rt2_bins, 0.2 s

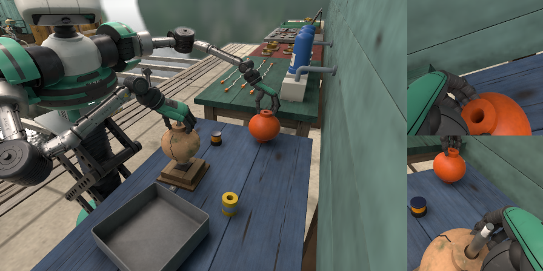R 428 78 943, -18 26 -95, 82 58 0, 47, tips 14 16 124, 21 77 125, 4 77 124, -12 73 122, -28 75 109. L 623 462 872, 9 -29 -95, -95 -31 0, 44, tips 15 -18 124, 21 -78 125, 4 -76 126, -12 -69 122, -28 -71 109. Base. Camera 868 -473 1335, -45 72 -53, 86 51 -3

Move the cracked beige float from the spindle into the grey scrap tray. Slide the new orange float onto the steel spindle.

0 128 128 148 128 128 128 173 128 132 128 128 124 128 128 126 128 128 126 128 128 126 128 128 128 142 128 128 128 177 128 128 128 128 128 128 128 128 128 128 128 128 128 128 128 128 128 128
